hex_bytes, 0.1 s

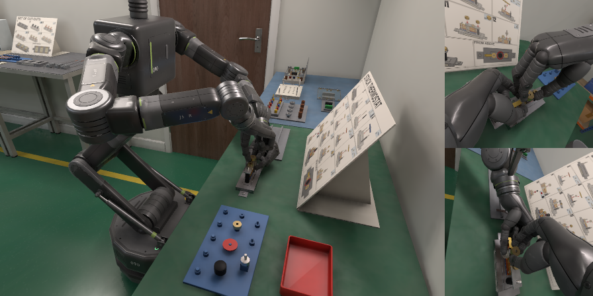R 94 423 696, 0 100 0, 78 0 62, 15, tips 15 29 125, 24 59 126, 7 59 126, -10 40 66, -22 39 60. L 98 457 699, -55 47 -69, -78 0 62, 6, tips 15 -32 124, 16 -61 125, 7 -44 65, -10 -42 57, -21 -41 52. Base. Camera 491, 1 50 87, 100 -1 0

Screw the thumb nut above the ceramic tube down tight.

8008008007FB8019F7FFF7FF83F7F67F582F7F57F47E37F8800800800800800800800800800800800800FFF800800800800800800800800800800800800800800800800800800
